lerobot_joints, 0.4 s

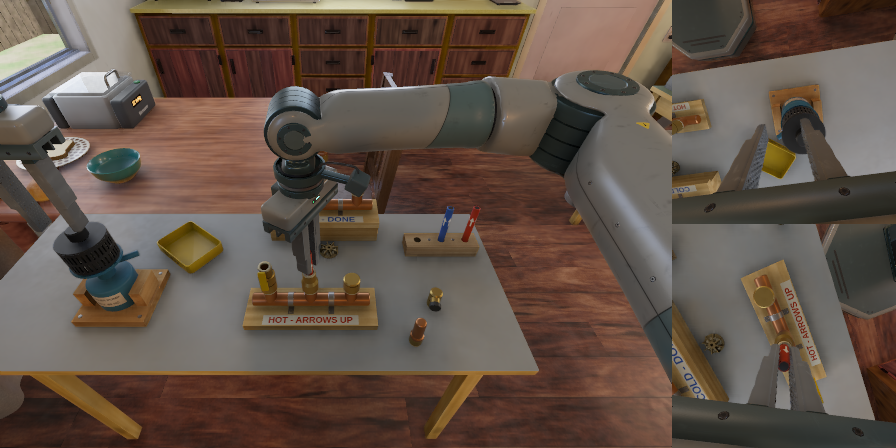R joints 95 11 -91 104 94 -88 33, 515 50 144, 0 0 -100, -86 51 0, 13. L joints 109 69 -90 114 -76 103 -133, 497 410 259, 0 0 -100, 0 100 0, 45. Torso joints 620. Base. Head 0 43. Camera 138 2 590, 73 0 -69, 0 -100 0
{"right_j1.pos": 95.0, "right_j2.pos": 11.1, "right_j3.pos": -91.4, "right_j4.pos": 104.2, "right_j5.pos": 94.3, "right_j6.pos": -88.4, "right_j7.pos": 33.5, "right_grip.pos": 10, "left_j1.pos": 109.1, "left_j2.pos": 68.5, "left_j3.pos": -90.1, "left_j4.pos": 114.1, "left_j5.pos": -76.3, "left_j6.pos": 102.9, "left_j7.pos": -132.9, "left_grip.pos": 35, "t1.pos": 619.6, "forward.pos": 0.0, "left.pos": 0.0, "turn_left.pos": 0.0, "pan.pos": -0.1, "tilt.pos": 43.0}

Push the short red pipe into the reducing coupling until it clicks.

{"right_j1.pos": 94.9, "right_j2.pos": 11.0, "right_j3.pos": -91.5, "right_j4.pos": 104.1, "right_j5.pos": 94.2, "right_j6.pos": -88.3, "right_j7.pos": 33.4, "right_grip.pos": 35, "left_j1.pos": 109.0, "left_j2.pos": 68.5, "left_j3.pos": -90.2, "left_j4.pos": 114.1, "left_j5.pos": -76.3, "left_j6.pos": 102.9, "left_j7.pos": -132.9, "left_grip.pos": 35, "t1.pos": 619.9, "forward.pos": 0.0, "left.pos": -0.1, "turn_left.pos": 0.0, "pan.pos": -0.1, "tilt.pos": 43.0}
